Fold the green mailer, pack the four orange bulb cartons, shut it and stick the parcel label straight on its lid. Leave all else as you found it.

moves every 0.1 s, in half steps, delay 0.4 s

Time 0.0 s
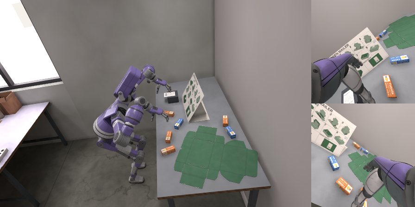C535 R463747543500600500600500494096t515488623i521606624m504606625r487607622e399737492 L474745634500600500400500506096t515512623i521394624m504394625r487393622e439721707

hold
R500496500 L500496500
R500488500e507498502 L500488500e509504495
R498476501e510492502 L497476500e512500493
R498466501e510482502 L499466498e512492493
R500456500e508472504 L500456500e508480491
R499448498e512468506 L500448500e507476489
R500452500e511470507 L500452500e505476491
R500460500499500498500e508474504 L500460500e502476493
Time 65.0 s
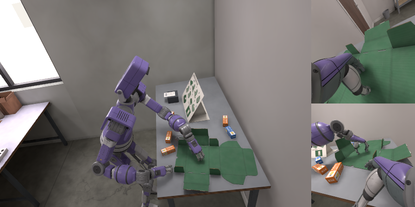C535 R458796469501571571600500498096t515480618i521614620m504615621r488615617e363759456 L521802488506600504449500586049t515485624i521421626m504421625r488420622e471759573

R532470495m498507498
R537464495m497508498 Lt501499500i501498500
R546462493m498509497r500503499e539512478 L498526504
R555460491m498509497r500505499 Lt502500501
R565466488m499512497r500501500 Lt503500501
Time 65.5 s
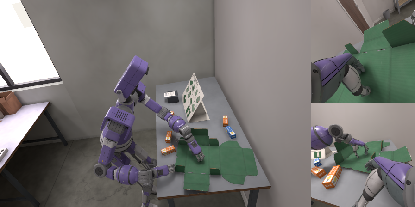C535 R464792468502571571600500498096t515480618i521614620m505609622r487612618e368761452 L521802488507600503449501586049t514486624i520422625m504421625r488420622e471759573

R571476486m499514496 Li502499501
R575490485m499515496 Li502500501
R573502485m498514496 Lt504500501
R568516486m497511497 Lt504500501
R557524487m497507498
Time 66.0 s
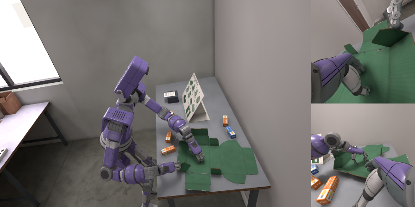C535 R477784466501571571600500498096t515480618i521614620m505609622r487615617e381764445 L521802488507600503449501586049t513485624i520421625m504421625r488420622e471759573

R538524492m497504499
R517518496m496501499r502500500 L495522504
R507512499m496499500 L495502504
Rm495498500 L495474504t504501500
Rm494497501r502500500 L498436501t502501500
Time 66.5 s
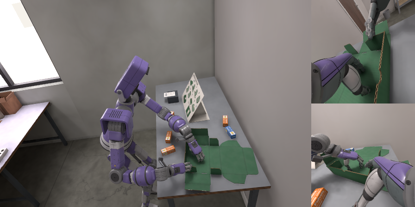C535 R491787463502571571600500498096t515480618i521614620m505622619r486615617e395765442 L521802488507600503449501586049t514485625i521421626m504421625r488420622e471759573

Rm494497501 L502406499t498500499i499501499
Rm493496501 L498398501500498500500
Rm493496501 L493406503500494503500
Rm492495502r503501499 L479434512498482504500t499500500
Rm492495502r503502499 L464472519496472508500
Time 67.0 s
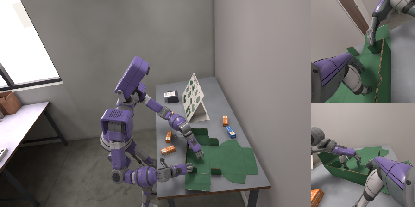C535 R492788463503571570600499498096t515480618i521614620m507619619r487614617e395766443 L520791488507600503449500586049t517485625i522421626m504421625r488420622e474757574

Rm492494502 L455494524495466509500
Rm492494502 L456506523496468508500
Rm492493502 L465536518498474507500e469526515
Rm492493502r504502500 L479568512499482506500
Rm492492502 L492586506
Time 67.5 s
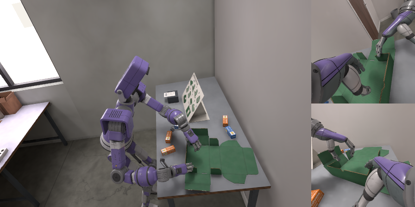C535 R493788463503571570600498498096t515480618i521614620m506618620r487614617e395766443 L514777492502600501435500576049t515485624i521421625m504421625r488420622e473757575

Rm491492502 L501588502
Rm491492502r504502499 L506574498500500500500
Rm491491502 L506558498
L504542499
Rm491490502r505503498 L504528499
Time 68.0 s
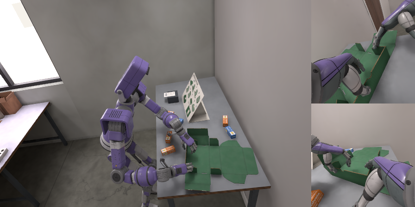C535 R493787463503571570600498498096t515480618i521614620m505617620r487614618e395766443 L509793495498600500425498566049t515485624i521421625m504421625r488420622e465764578

L504522499
R496504501m490490502 L504522499
R498484501500502510500m491490502 L501518502i500499501
R508462501500504516500m491489502 Lt499497500
R534442498499508521500r506501500e553488473 Lm500497501
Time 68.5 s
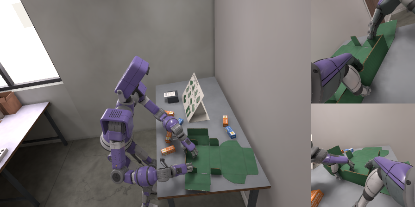C535 R493787463503571570600498498096t515480618i521614620m505616620r487615617e395766443 L510802494498600500425499566050t516487624i521422625m504422625r488420622e462765578

R565436494499514521500m495495500r504500500 Lt498496500i500497501m500497501
R594454488498516517500m501505499r501499501 Lt498495500
R610480486499518511500m502507499r500498500 Lm500497502
R617494485499518506500m502507499 Lt498495500i500496501
R617498485499518506500m502504499 Lt498494500
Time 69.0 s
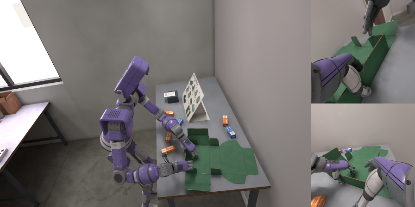C535 R499777463499572570599510492096t515480618i521614620m499606622r488616617e405763438 L510803494500600498425501566050t516488624i521423625m504422625r488420622e462765579

R620498482498518507500m503502499 Lm500496502
R615502483498518507500 Li501495501
R610520486498518504500 Lt498493499i501495500
R591544491498514504500
R556570496498508501500 Li501495500
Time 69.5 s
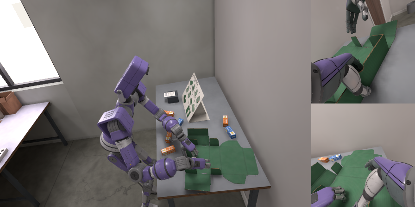C535 R527774459503572569596518477096t515480618i521614620m503614621r488614617e432758438 L510802494500600498425501566050t515487625i521423626m504422625r488420622e462766579

R524586501
R504582505 Li500496500
R500560503 Lt498493500m501496502
R501534502 Lt498492500
hold
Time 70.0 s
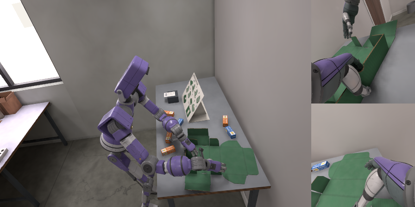C535 R546785457507573568592521468096t515480618i521614620m504615620r488614617e447754445 L510802494500600498425501566050t515486624i521421625m504422625r488420622e462766579

hold
Lt498492499i500499501m500496502
hold
Li500500501
R503502497
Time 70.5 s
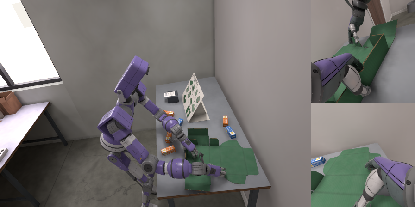C535 R546793457508573568592520468096t515480618i521614620m504615620r488614617e446755447 L510803494500600499425501566051t515486625i521419625m504421625r488420622e462766579

R505504496 Li500501500
Lt498492499
Li500502500
R503502500 Li500502500
hold
R507502499 Li500503499
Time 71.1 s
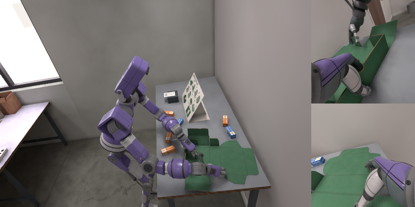C535 R546794457508573568592520468096t515480618i521614620m504615620r488614617e447755447 L510802494500600498425501566051t515486625i521419626m504421625r488420622e462766579

R512502498
R503502500 Li500504499
R481502505500498500500 Lt498491498
R465494508
R467482507 Li500500501m501496502
R468472505r500500501 Lt497491499
R467468507
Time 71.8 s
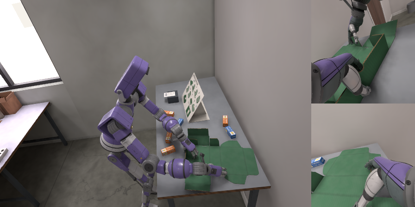C535 R545794458507573568593520468096t515480618i521614620m504615620r488614617e446755447 L510803494500600498425501566049t515486624i521422625m504421625r488420622e462766579

R459468510m499496501 Li500499500
R453468512m499495502r501495502 Li500498500
R446474513m498493502
R442484511m497492503r503493503 Lm500496503
R438494512r503492503 Li499498501
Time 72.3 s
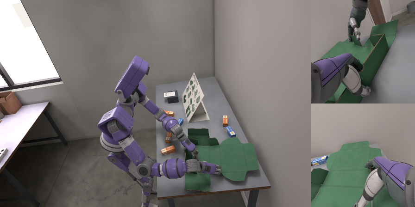C535 R536787460508573568593520468096t515480618i521614620m506619619r486619615e437759444 L510803494500600498425501566049t515486624i521423625m504421625r488420622e462766579

R436506513m496493502r503491503 Li499497501
R440516512r504491503 Lt498491500
R449526510m495495501r504491503
R462534508500500497500r504491503 Lm501497502
R477540506495500484500m494500500 Li500497500
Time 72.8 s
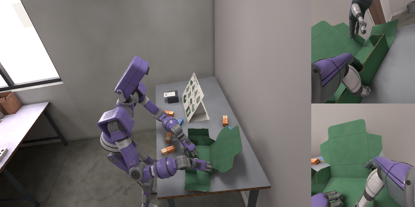C535 R522782462508573567593519468096t515480618i521614620m506614621r486618616e423763441 L510802494500600498425501566049t515485624i521423626m504421625r488420622e462766579

R487544506492500471500m494503499r504491503
R491546505491498466500m493505499
R494540502493498475500m493506498 Lm501498502
R498530501m492506499r504493503
R500522500m491506498 Lt498493499m501499502
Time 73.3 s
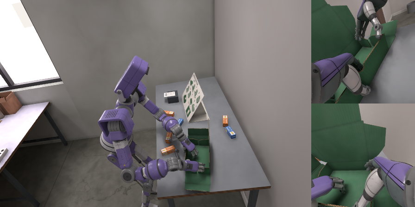C535 R513787464518575564594505467096t515480618i521614620m506608622r487615617e409767444 L510802494500600498425501566049t515484625i521421626m504420625r488420622e461766579

R503518500503500507500
R503518500m490505498
Rm490505498 Li501499500
R503516497t500504503i500494504m495498503r502493504 Lm500500502
R503514495m496497503r501494503 Li501500500
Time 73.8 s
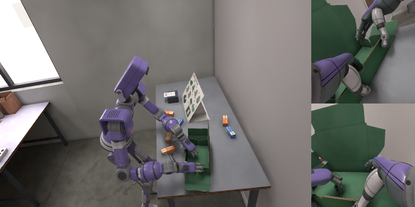C535 R513790464529574560594489468096t515480618i521614620m507612621r487615617e402769447 L510802494501600498425501566050t515484625i521420626m504420625r488420622e462766579

R503512495t500499499m496496503r501493503 Lt499493498i500501499
R502512493t500504501i500497501m496500499r501491504
R502512493t500507502i500497501m496499499 L501504502
Rm496500499 L498478501
Rt499506502i500497500m496499500r501492502 L499444498
Rt498506502i500497501m495499501 L500408497t499497500i500500501m500501499
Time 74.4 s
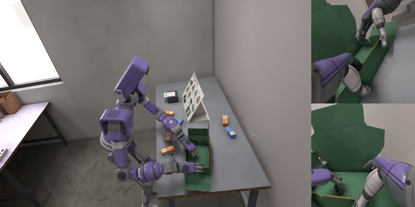C535 R513790464529574560594490468096t516480619i521608623m508611623r486614618e402768446 L510802494500600498425501566050t515485624i521421625m504421625r488420622e462765579

L499392498m500501498e540474488
Rt498507503i500497502m495496503r502491502 L501388504t499501501e544470487
Rt498505501i500498501m495496502 L512400521500498500500t500504501e546464506
Rt498503501 L528418550499500498500t501505501e541464534
Rt499502501i500501500m495497501 L539440574499500498500
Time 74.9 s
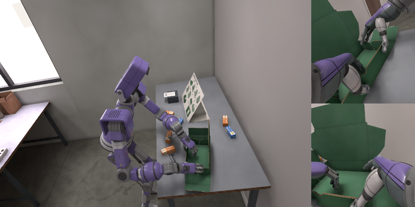C535 R513790463528574561594491468096t517486621i521604624m509610622r485611620e403768446 L510790494499600500425499566044t514479623i521421625m504420627r488420622e467762577

Rt499501500i500502499 L545452587499500498500t501503500
Rt499501500m495498501 L548456590499500496500
Ri500502499 L546462591498502494500
L540470584496506488500
L529486574492514481500
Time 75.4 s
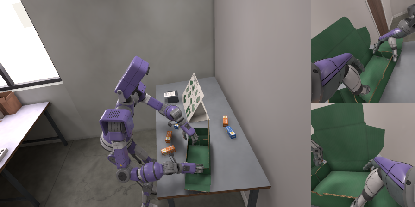C535 R513790463528574561594491468096t516485622i521603625m509610623r485608620e403768446 L515768505500600499425501566048t515484624i521421626m504421625r488420622e475755586

L521500560488520476500
Ri500504499 L515510550487522474500
Rt499502501 L519514546487522472500
L525522544487522472500
L534530545487522472500
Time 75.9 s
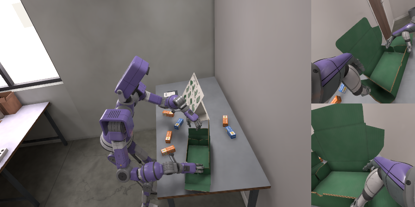C535 R513790463528574561594491468096t516485621i521600626m509610623r485608620e403768446 L525760526511599493430512570050t515485624i521421626m504421625r488420622e471752606

Rt499502501 L538534544487520472500
Rt499501500i500501500 L535548533489518473500
L524572517491516479500
L513590500491512486500
L506592492495508491500
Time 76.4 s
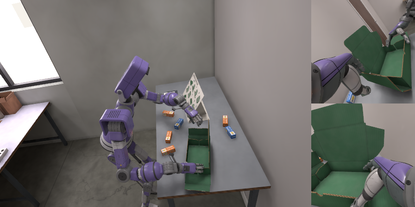C535 R513790463528574561594491468096t516485622i521604625m509610623r485608620e403768446 L532765538532592478451536580050t515485624i521421626m504421625r488420622e458750622

L499570483496506495500
Ri500502499 L494538471
L495510465498504494500
L496498467496508485500
L499496470491512479500
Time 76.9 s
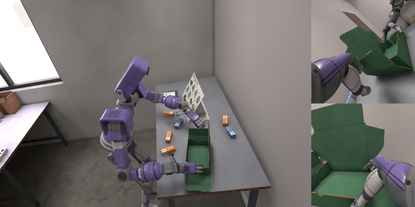C535 R513790463528574561594491468096t517485621i521603625m509610623r485608620e403768446 L537784540541585467466548581050t515485624i521421626m504421625r488420622e454752622

L500498472487512474500
L499498467484512474500
L497500464483508475500
L495502463480508478500
L495508463481506480500i500498500
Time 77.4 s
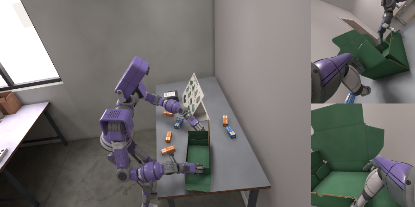C535 R513790463528574561594491468096t516485621i521601626m509610623r485608620e403768446 L536785532548578460477555580049t515485624i521422626m504421625r488420622e454755619

L493510457486508480500i500496500
L492508452496508480500i501494500
L496506457509508482500i501495500
L495510463523510487500i501495500
L497514471533510486500i502497500
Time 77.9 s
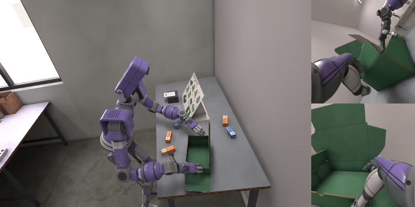C535 R513790463528575561594491468096t515485621i521601626m509611623r485608620e403768446 L536785523559559445495571571047t515485624i520426625m504421625r488420622e445768602

L500516482537510485500e548468533
L501518486540510488500e552462535
L502520490539508491500i501501501
L501520492541506493500i501502501
L499518493536502494500i501503501
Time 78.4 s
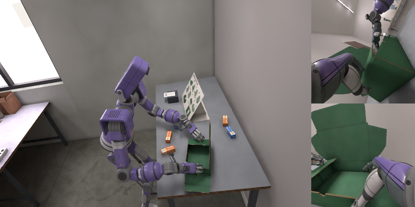C535 R513790463528575561594491468096t515485621i521601626m509611623r485608620e403768446 L535787514563558448511559580051t515485624i520418625m504421625r488420622e451766602

L502512496527500496500
Li501503500
L502504499504500499500i500503500
hold
Li500503500
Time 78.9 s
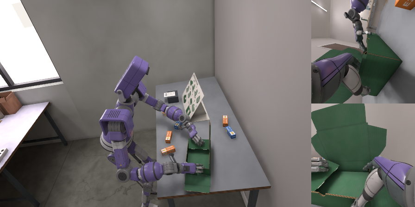C535 R513790463528574561594491468096t515485621i521601626m509611623r485608620e403768446 L535791512566567466518530594050t515485624i521419626m504421625r488420622e460760605

hold
L504504499507502502500t500495500i500501500m500505500r500505500
L511508494517504505500
R498510501 L515510490526504507500m500505500r500505500
R498506501 L517510489530504509500t500496500m500505500r500505500
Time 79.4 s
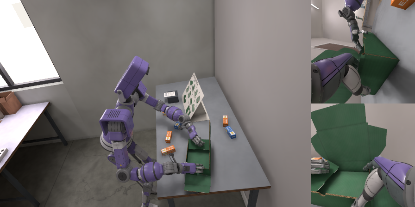C535 R513790463528574561594491468096t515485621i521601626m509611623r485608620e403768446 L535792512566568468519526595049t515485624i521421626m504421625r488420622e460760605

R497502503 L514512491532504510500m500505500r500505500
R497498503 L509514498530502512500t500497500m500505500r500505500
R496498501e501504507 L506516501529500513500t500497500i500503500m500501500r500502500
Re501504507 L504518505530500514500t501485497i500509499m500504499
L503516503530500514500t501492498i500505499m500502499
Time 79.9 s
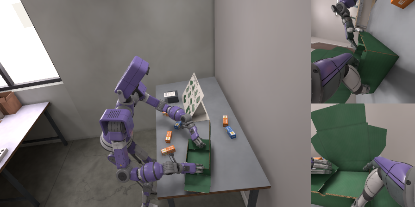C535 R513790463528575561594491468096t515485621i521601626m509611623r484607620e403768446 L537794511561576479521509597041t515480624i521421626m504428625r488427622e468757599

L503512503527498511500t501493499i500505499m500505499r500503500
L502512499524498511500t501495499i500504499m500505499r500504500
L501514502523496509500t501494499i500504499
L503514503518496509500t501493499i500504500
Lt501491498m500504499
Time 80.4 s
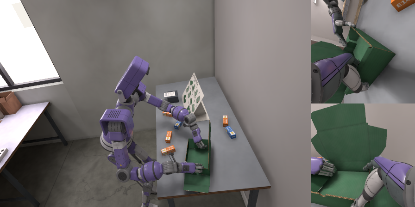C535 R512789463527575561594493468096t516485621i521601626m508611624r484606621e403768446 L538798512552585500522486597028t515472623i521427625m504432625r488431622e475753591

L502508506495500504500t501490498i500504500m501505499r500501500
L501506507487500503500t501489497i500505499m501506499r500502500
L502504509481500505500t501488497i500506499m501507499
L502502509479500506500t502488497i500507499m500508498
L502500509481500505500i500508498m500509497r500501500
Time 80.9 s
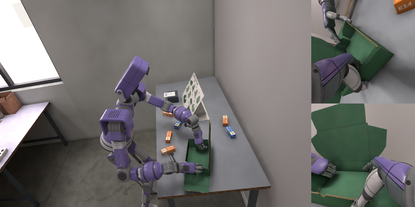C535 R512789463527575561594493468096t516485621i521601626m508611624r484606621e403768446 L538800513547587513521475595023t515470623i521431625m504434624r488435622e478751587

L502500509480500504500t503487497i499509498m500511497r500502500
L503500507481500502500t503487496i499510497m500511496
Lt503485495i499510497m501512495r500503500
Lt503484494i500510497m501513495r500504498
Lt503483494i500510497r500505498
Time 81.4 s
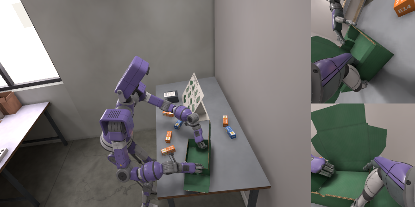C535 R512789463527575561594492468096t516484621i521601626m508611624r484606621e403768446 L538800514543590499522491597018t514466623i521432625m504434625r488436622e476753591

L501500502
Lt503482493i500511497m500513494
L500502497510500497500t504480493m500514494
L499506493523500494500
L498506488531498493500t504478492i499512497
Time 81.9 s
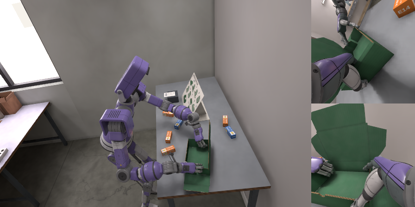C535 R512789463527575561594492468096t516484621i521601626m508610624r484606621e403768446 L538800514542590493522497597015t514465622i521434624m505436626r487438621e475754592

L497508487532498495500t504476491
L498508491520500496500t504474489i499511497m500512495r500502500
L499506496504500499500t504472488
L498504501491500502500t504470486i500511496m501512495r500502500
L501502504483500504500t504469486i500512496r500502499
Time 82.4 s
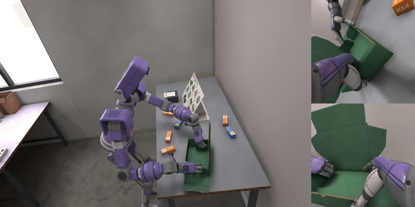C535 R512789463527575561594493468096t516484621i521601626m508610624r484606621e403768446 L538800514546589508521481596013t515466623i521437624m504439625r488441620e478752587

L501502504481500505500t505469486i500513496m501514494r500503499
L501500504479500506500
L501500504478500505500
L501500504478500505500
L501500502484500503500t505472487i499514495r501506498
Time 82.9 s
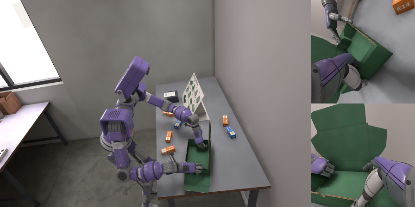C535 R512789463527575561594493468096t516484621i521601626m508610624r484605621e403768446 L538800514545589506521483596010t515464623i521438624m504440625r487442621e477752589

hold
L500500500t506473487m501516492
L500500500500498500500
hold
hold
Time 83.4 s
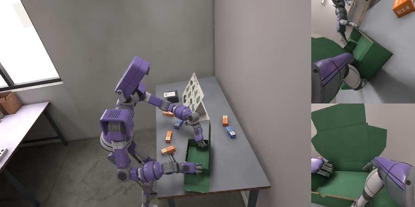C535 R512789463527575561594493468096t516484621i521602626m508610624r484605621e403768446 L538800514542591492522498597009t514462622i521439625m503439626r487440622e475754592

L500500500497500487500
L498500501494500474500i500513495r501508497
L494500502493500467500
L494500502493500467500
L497502503493500467500
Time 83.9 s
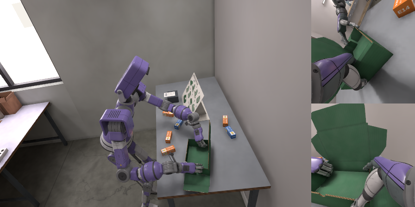C535 R512789463527575561594493468096t516484621i521602626m508610624r484605621e403768446 L538800514542590493522498598008t514462622i520439624m503439626r487440622e474754593

L498502501493500469500
L498508501496500480500
L500514500501500492500
L500520500503500495500
L500526500505500496500t504473487i499511496r501507497
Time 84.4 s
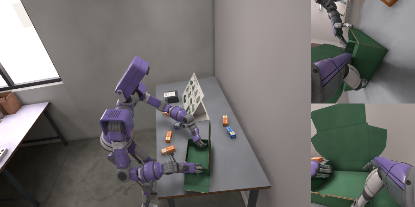C535 R512789463527575561594493468096t516484621i521602625m508610624r484605621e403768446 L538799515565575488522496597008t515462622i521439624m503440626r488441621e466759599

L500534500505500496500
R503502500 L499538498503500495500t504471486i499512495m501509496r500503499
L499540498
hold
L498538501501502494500
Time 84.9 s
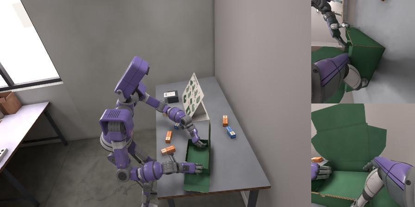C535 R512789463527575561594493468096t516484621i521602625m508610624r484605621e403768446 L538800515569572490522493597005t515462622i521442623m503443625r488444621e466759598

hold
hold
R503502500488500504500t499500500i500504499m497499500r503498500 L500532500t504477490i500506497m501506497r500502500
R503500503475500507500t499497499i500508497m497502499r502503499 L500526500t503482493i500504499m501504498r500501500
R501498504468500508500t499495497i500513494m497504497r502507497 L500518500t503485494i500502499m501503498
R501496504468502508500t499495497i500511494m497505497r502511496 L498512501t502488496i500501500m500503499
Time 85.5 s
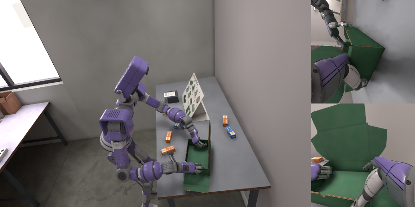C535 R512789463527575561594493468096t516484621i521602625m508610624r484605621e403768446 L538800514569572491521492597004t514462622i521443623m503444624r488444620e466759597

R500496503468502508500i500505496m497504497r502509496 Lt502490497i499500500m500503499
R497496503468500508500r503507497 Lt502491497m500502499r500501500
R494494502469498507500r502502499 Lt501492497i499500500
R493492503469498507500r501500500 Lt501492498
R487482506471500508500 Lt501493498i501500500
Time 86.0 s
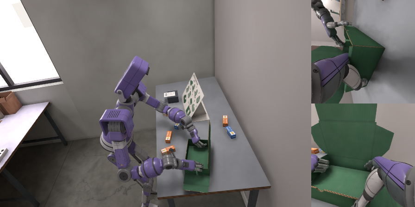C535 R511790463522588542595491469096t515479618i521615619m505615621r486614617e405769447 L538800515569572492521491597005t515462623i521442623m504443625r487444621e465760598

R482470507472500507500 Lt500492498i501501500m500504499
R487474503483500504500
hold
hold
R501502502
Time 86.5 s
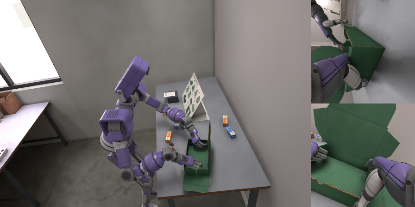C535 R508787463516597517595489472096t515479618i521615619m504616620r488617616e409769447 L538800514570571491521491597006t515463623i521441624m504442625r487443621e465759598

hold
hold
hold
R500500503
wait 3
Lt501483494i500506498m501506497r501502499
